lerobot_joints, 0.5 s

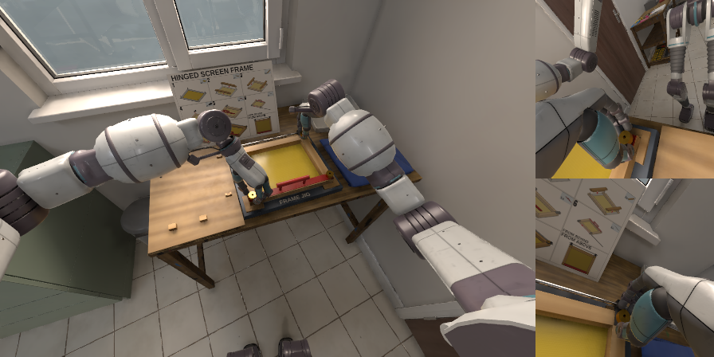R joints 57 30 -27 96 22 -82 31, 817 -249 81, -1 -1 -100, 99 -10 -1, 24, tips 21 36 153, 34 81 154, 9 80 153. L joints 86 37 -80 106 101 -72 -64, 540 -5 78, 0 0 -100, 58 81 0, 25, tips 21 -35 153, 34 -80 155, 9 -80 154. Torso joints 485. Base. Head -8 54. Camera 186 -10 640, 59 -8 -80, -13 -99 0
{"right_j1.pos": 56.6, "right_j2.pos": 29.7, "right_j3.pos": -27.1, "right_j4.pos": 95.6, "right_j5.pos": 21.9, "right_j6.pos": -82.1, "right_j7.pos": 31.3, "right_grip.pos": 21, "right_thumb_x.pos": 20.6, "right_thumb_y.pos": 35.5, "right_thumb_z.pos": 152.7, "right_index_x.pos": 33.6, "right_index_y.pos": 80.9, "right_index_z.pos": 154.2, "right_middle_x.pos": 9.1, "right_middle_y.pos": 79.9, "right_middle_z.pos": 153.2, "left_j1.pos": 85.7, "left_j2.pos": 36.8, "left_j3.pos": -79.8, "left_j4.pos": 105.8, "left_j5.pos": 100.7, "left_j6.pos": -71.5, "left_j7.pos": -64.0, "left_grip.pos": 21, "left_thumb_x.pos": 21.3, "left_thumb_y.pos": -34.7, "left_thumb_z.pos": 152.7, "left_index_x.pos": 34.4, "left_index_y.pos": -80.1, "left_index_z.pos": 154.9, "left_middle_x.pos": 9.1, "left_middle_y.pos": -79.8, "left_middle_z.pos": 154.3, "t1.pos": 485.3, "forward.pos": 0.0, "left.pos": 0.0, "turn_left.pos": 0.0, "pan.pos": -7.7, "tilt.pos": 53.6}

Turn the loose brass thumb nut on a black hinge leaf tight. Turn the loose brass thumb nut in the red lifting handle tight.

{"right_j1.pos": 62.7, "right_j2.pos": 35.5, "right_j3.pos": -30.0, "right_j4.pos": 83.6, "right_j5.pos": 63.2, "right_j6.pos": -72.6, "right_j7.pos": -26.1, "right_grip.pos": 29, "right_thumb_x.pos": 21.4, "right_thumb_y.pos": 30.4, "right_thumb_z.pos": 152.8, "right_index_x.pos": 33.6, "right_index_y.pos": 85.8, "right_index_z.pos": 154.3, "right_middle_x.pos": 9.1, "right_middle_y.pos": 85.1, "right_middle_z.pos": 153.7, "left_j1.pos": 78.0, "left_j2.pos": 44.9, "left_j3.pos": -75.7, "left_j4.pos": 120.5, "left_j5.pos": 67.6, "left_j6.pos": -55.2, "left_j7.pos": -5.6, "left_grip.pos": 29, "left_thumb_x.pos": 21.4, "left_thumb_y.pos": -30.2, "left_thumb_z.pos": 152.7, "left_index_x.pos": 34.4, "left_index_y.pos": -85.9, "left_index_z.pos": 155.0, "left_middle_x.pos": 9.1, "left_middle_y.pos": -85.4, "left_middle_z.pos": 154.3, "t1.pos": 486.0, "forward.pos": 0.0, "left.pos": 0.0, "turn_left.pos": 0.0, "pan.pos": -7.6, "tilt.pos": 53.6}
